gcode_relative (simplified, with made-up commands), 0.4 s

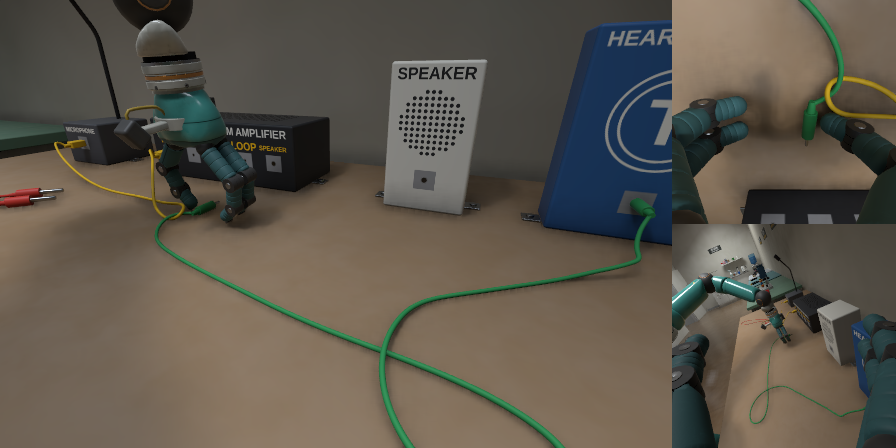R 482 -215 343, 19 98 -7, 94 -20 -29, 126, tips 0 -75 146, 12 74 147, -12 74 147. L 498 346 14, 12 -1 -99, 7 100 0, 59, tips 0 38 137, 12 -37 138, -12 -37 138. Base. Head 23 24. Camera 187 36 172, 84 35 -41, 39 -92 0

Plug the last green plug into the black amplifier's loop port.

T2 G91 G1 X0.9 Y-1.7 Z-5.2 A-0.2 B0.4 C1.5 S32.2
T2 M100 (thumb) 0.0 -7.3 -3.0
T2 M100 (index) 0.0 12.3 -3.9
T2 M100 (middle) 0.0 11.8 -3.6
